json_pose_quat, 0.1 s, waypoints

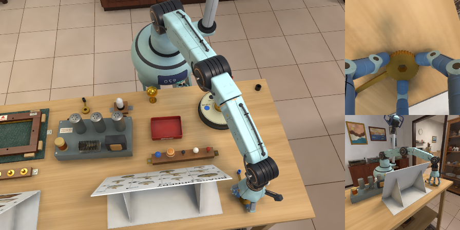R 681 110 14, 5 0 -100, 34 -94 2, 42, tips 0 -29 145, 25 14 145, -25 14 145. Base. Camera 918 -238 1128, -51 14 -85, 26 96 0
{"arm": {"position": [0.681, 0.110, 0.014], "rotation": [0.005, 0.985, 0.170, 0.023], "gripper": 0.042, "thumb": [0.000, -0.029, 0.145], "index": [0.025, 0.014, 0.145], "middle": [-0.025, 0.014, 0.145]}, "base": [0.000, 0.000, 0.000]}

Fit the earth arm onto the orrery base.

{"arm": {"position": [0.680, 0.110, 0.026], "rotation": [0.004, 0.985, 0.170, 0.024], "gripper": 0.027, "thumb": [0.000, -0.014, 0.140], "index": [0.005, 0.003, 0.137], "middle": [-0.005, 0.003, 0.136]}}
